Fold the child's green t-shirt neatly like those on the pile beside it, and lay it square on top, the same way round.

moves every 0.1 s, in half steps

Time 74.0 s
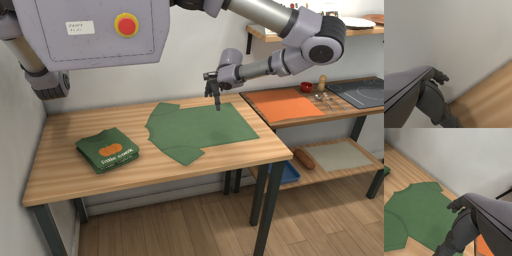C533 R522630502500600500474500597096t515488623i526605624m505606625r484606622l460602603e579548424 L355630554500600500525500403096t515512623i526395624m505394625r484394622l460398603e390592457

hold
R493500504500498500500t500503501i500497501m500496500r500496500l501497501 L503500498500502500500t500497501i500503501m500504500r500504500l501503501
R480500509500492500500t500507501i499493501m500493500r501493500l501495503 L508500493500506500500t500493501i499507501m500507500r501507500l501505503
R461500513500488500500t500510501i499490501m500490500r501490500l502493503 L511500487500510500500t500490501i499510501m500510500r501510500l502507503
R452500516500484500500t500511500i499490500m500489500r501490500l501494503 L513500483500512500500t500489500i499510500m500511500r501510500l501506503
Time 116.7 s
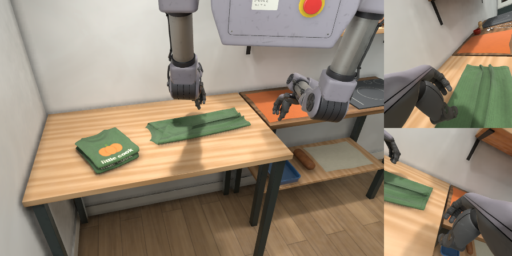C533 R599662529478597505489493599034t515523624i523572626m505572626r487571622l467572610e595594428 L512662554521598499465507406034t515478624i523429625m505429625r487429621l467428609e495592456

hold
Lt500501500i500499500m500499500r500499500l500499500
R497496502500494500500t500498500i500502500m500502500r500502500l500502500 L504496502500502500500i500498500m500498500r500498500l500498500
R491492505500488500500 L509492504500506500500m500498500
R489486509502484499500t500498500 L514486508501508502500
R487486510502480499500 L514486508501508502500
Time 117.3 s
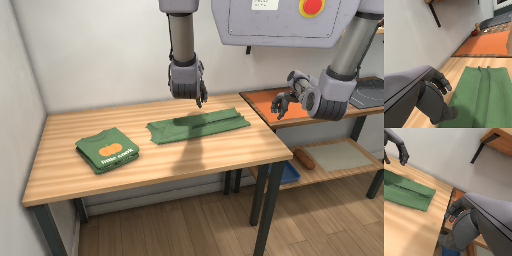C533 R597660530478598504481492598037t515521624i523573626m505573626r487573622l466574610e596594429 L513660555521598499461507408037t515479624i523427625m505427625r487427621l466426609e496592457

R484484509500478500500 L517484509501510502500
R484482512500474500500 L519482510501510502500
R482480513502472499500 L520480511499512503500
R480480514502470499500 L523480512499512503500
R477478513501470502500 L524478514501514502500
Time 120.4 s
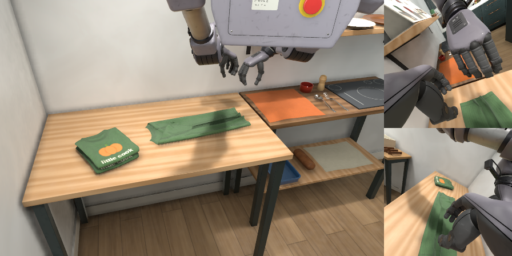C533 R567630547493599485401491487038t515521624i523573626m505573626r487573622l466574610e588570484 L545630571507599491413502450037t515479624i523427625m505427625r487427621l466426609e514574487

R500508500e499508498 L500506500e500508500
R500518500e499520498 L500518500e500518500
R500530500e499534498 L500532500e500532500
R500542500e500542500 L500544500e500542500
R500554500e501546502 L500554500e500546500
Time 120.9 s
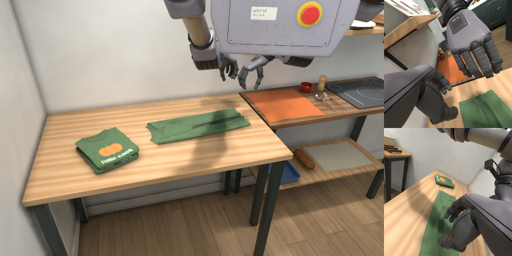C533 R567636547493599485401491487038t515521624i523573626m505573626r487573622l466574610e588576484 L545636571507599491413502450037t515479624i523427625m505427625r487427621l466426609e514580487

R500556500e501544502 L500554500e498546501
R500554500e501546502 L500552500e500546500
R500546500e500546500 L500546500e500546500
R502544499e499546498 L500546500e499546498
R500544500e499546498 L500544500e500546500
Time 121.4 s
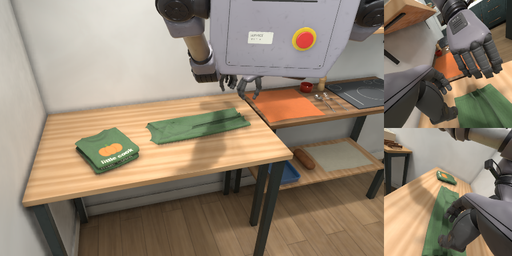C533 R567649547493599485401491487038t515521624i523573626m505573626r487573622l466574610e588587484 L545649571507599491413502450037t515479624i523427625m505427625r487427621l466426609e514592487

R500546500e500546500 L500546500e500546500
R500546500e500546500 L500546500e500546500
R500544500e500544500 L500544500e500544500
R500544500e500544500 L500542500e500544500
R500542500e500544500 L500542500e500544500
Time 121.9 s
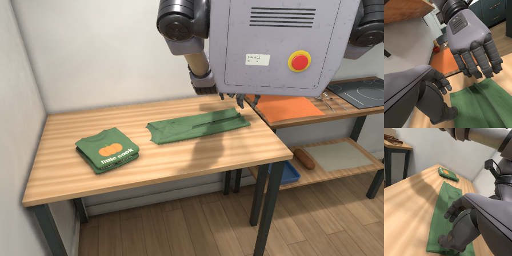C533 R567661547493599485401491487038t515521624i523573626m505573626r487573622l466574610e588599484 L545661571507599491413502450037t515479624i523427625m505427625r487427621l466426609e514603487

R500544500e500544500 L500544500e500544500
R500540500e499546498 L500542500e500544500
R500530500e498546497 L500530500e501544497
R500514500e498530497 L500514500e501528497
L500504500
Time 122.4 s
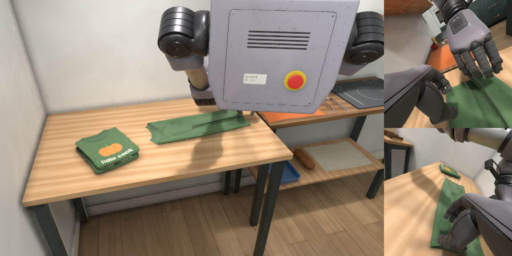C533 R567669547493599485401491487038t515521624i523573626m505573626r487573622l466574610e588610483 L545669571507599491413502450037t515479624i523427625m505427625r487427621l466426609e514614486

hold
hold
R500502500
hold
R499502503 L501502502
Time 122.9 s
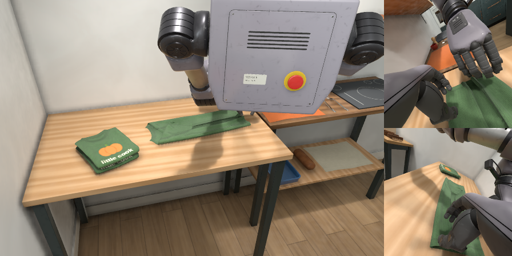C533 R567669547493599485401491487038t515521624i523573626m505573626r487573622l466574610e588609484 L545669571507599491413502450037t515479624i523427625m505427625r487427621l466426609e514614487

R499504503502500499500 L505504504
R497508502503500498500 L510506506
R492512502503500498500 L515508510503500501500
R491516505503500498500 L518512511
R491518508504500495500 L521514513
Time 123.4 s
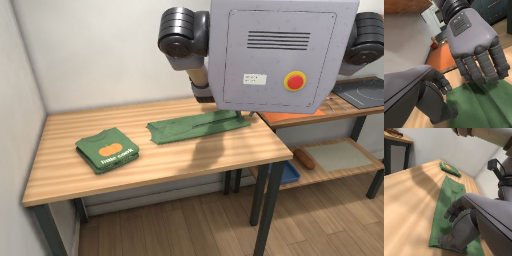C533 R566672549495599487401493487038t515521624i523573626m505573626r487573622l466574610e587609484 L548672574506600492413502450037t515479624i523427625m505427625r487427621l466426609e515612488

R491522508506500494500 L521518513
R490524506506500494500 L520522511503502501500
R492526502504500495500 L517524509
R496526500502500496500 L514526508
R498524501503500498500 L508526507
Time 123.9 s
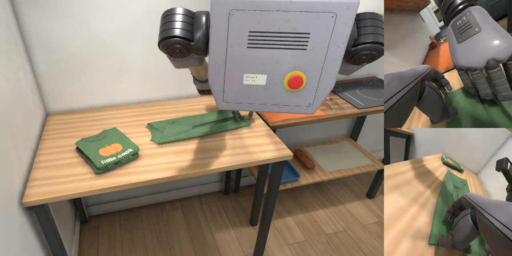C533 R564678550499600491401498487038t515521624i523573626m505573626r487573622l466574610e586607485 L553677576506600493413502451037t515479624i523427625m505427625r487427621l466426609e517606494

R499524503 L505526504
R498522501 L504524502
R500520500 L501524502
R500514500 L501518502
R500510500 L500514500
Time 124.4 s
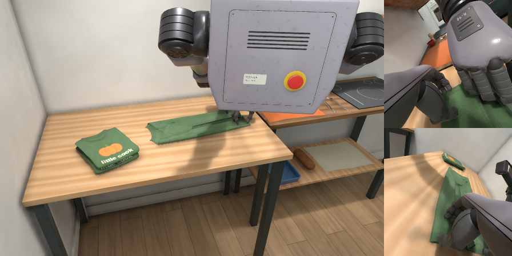C533 R564683550499600492401498486038t515521624i523573626m505573625r487573622l466574610e586605487 L553683577506600493413502451037t515479624i523427625m505427625r487427621l466426609e516601499

R500508500
L499506498t500501500
hold
Rt498499500 Lm500498501
Ri500499499r500499500 Lt499501501i500499501l500501500
R498508497t498503500i500495500m500496500r500495500l501497500 L497506495t499497501i500502501m500503501r500503500l501504500
R495508496t499504500m500495500r501494500l501496500 L496506493t499496500i500504500m500504500r500505500l501505500
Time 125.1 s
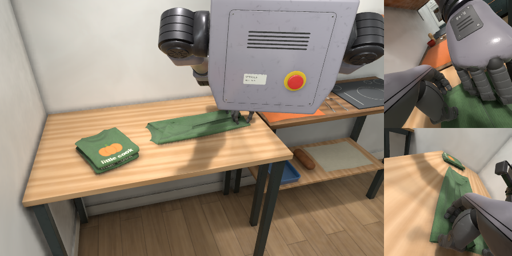C533 R564683551500600492401498487036t516521624i523572625m505573625r487572622l466573610e586605488 L553683577506600494413502451037t516479625i523427626m505428625r487427621l467427609e516600500

R494508494r501494500l501496500 L493508492t499495500i499506500l501505500
R493508492t499504500i499494500m500496500r501494500l501496500 L493508492t500494500i499506500m500505500r500504500l501505500
R493508492i499494499m500496500r501494500l501495500 L492508491i499505500r500504500l501504500
R493508492t500504500i499494499m500496500r501494499l501495500 L492508491t500495500i499506500m500504501r500504500l501505500
R493508492t500505500i499494500m500496501r501494499l501494500 L492508491t499494500i499507500m500504501r500504500l501504500
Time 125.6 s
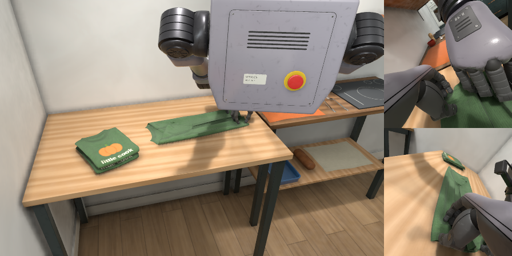C533 R562683551500600492401499486026t515524624i522564625m505566625r488562622l468566610e586605488 L552683577506600494413502451023t516473625i522435626m505434625r488434621l468435609e516603498

R493508492i500496500m500496500r501494500l501494500 L492508491t499494500i499506500m500504501r500504500l501504500
R493508492t500505500i500496500m500496500l501494500 L492508491i499507499m500505500r500504500l501504500
R493508492t500506500i499495500m500495500r500495500l501494500 L491508489t500494499i499507499m500505500r500504500l501504500
R492508491t500506500r501494500l501494500 Lt500494499i499507499m500505500r500504500l501504500
R492508491t499507500i500495500m500496501r501494500l501494500 L492508491t500494500m500505500r500505500l501505500
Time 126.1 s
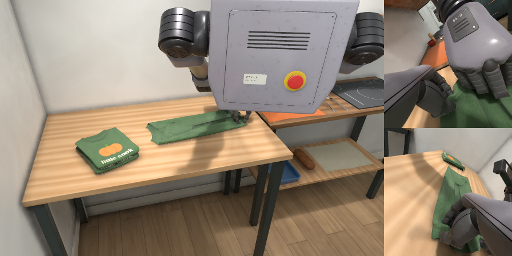C533 R561683551500600492401499487015t515528625i521558626m505559625r489555622l470557610e585604487 L551683576506600494413502451009t515467625i521444626m505441625r488440621l470441609e515605496

R493508492t500507500i499494500m500496501r501494500l501494500 Li499506500m500505500r500505500l501505500
Rt500508499i499494499m500495500r501494499l501493499 L495508491t500494500m500505500r500505500l501505500
Rt500508499i499493499m500494500 L495508491t500492499i499507498m500505500r500505500l501505500
Rt500504499i499493499m500494500 Lt500491499i499507498m500506500r500505500l501505500
Rm500495500l500499500 Lt500496499i500505499m500506500r500505500l501504500
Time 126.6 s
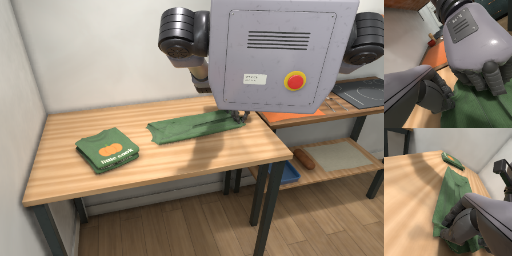C533 R560683551500600492401499486005t515532625i521552626m505553626r489547621l472549609e585604488 L551683576506600494413503451003t514464626i521446626m505446626r489448622l471449609e515605495

Rm500494499 Lt501488496i499508497m500503498r500505500
Rt501513497i500495498m500498498 Lt503475491i499515494m500506496
Rt502525492i499490496m500495497 Lt505464484i498519492m500509495
Rt504536486i499484493m500493496 Lt505461482i498520491
Rt505536484i499483492m500491495 Lm500509496
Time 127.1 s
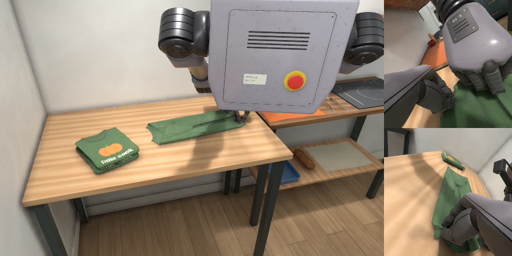C533 R560683551500600492401499487002t514533625i521549625m505551625r489547621l472548609e585604488 L551683576506600494413502451000t514464626i521449626m505448625r489452622l472451609e515605495

Rt505536484
Rm500490495
hold
hold
Ri498480491
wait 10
R498504492497500502500 L496502493
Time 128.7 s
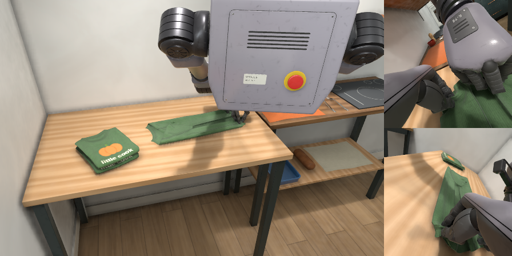C533 R560683551500600492401499487001t514535625i521550626m505551626r489547621l472548609e585604488 L551683576506600494413502451000t514463626i521448626m505448625r489452622l472451609e515606495

R498496492498500504500 L495496491
R498490492497500506500 L496490493499500498500
R496484493497500506500 L495482496
R497476499497500506500 L495476499501500497500
R496472500495500507500 L495472499501500497500
